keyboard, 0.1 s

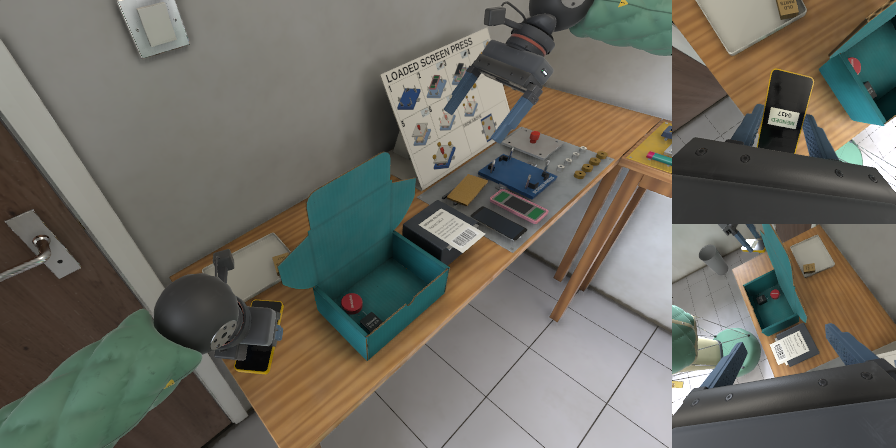R 211 326 590, -58 77 -28, -44 0 90, 110. L -174 528 321, 5 90 42, 99 1 -13, 55. Base. Camera 639, -6 68 73, 100 9 0

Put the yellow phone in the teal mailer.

L> d20 r6 s7 k1 q4 x2
